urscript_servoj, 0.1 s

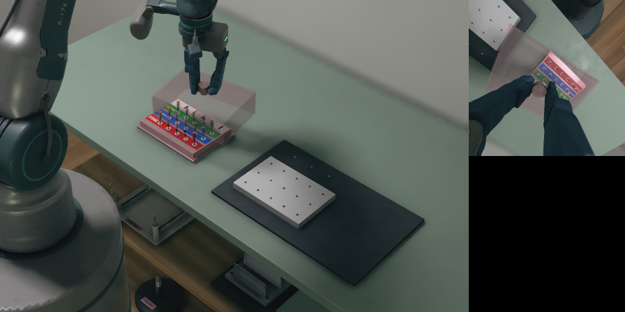R joints -5 27 115 0 38 -16, 513 43 151, 0 0 -100, -36 93 0, 24. Torso joints 202. Camera -487 -834 1081, 60 47 -64, 62 -78 1
servoj([-0.0905, 0.4701, 2.0096, -0.0062, 0.6572, -0.2768])
rq_move(186)
set_torso([0.202])

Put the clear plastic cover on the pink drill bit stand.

servoj([-0.1830, 0.4910, 1.9823, 0.0020, 0.6600, -0.0473])
rq_move(255)
